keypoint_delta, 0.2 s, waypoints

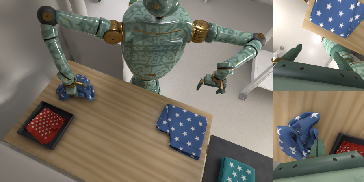R -341 978 535, 0 100 -1, 9 -1 -100, 3. L 472 863 521, 0 100 1, -98 0 20, 108. Base. Camera 1090, 4 86 50, 100 -5 0

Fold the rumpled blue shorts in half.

R508461501504500473504496483 L500500500499500502499500499 B500500500
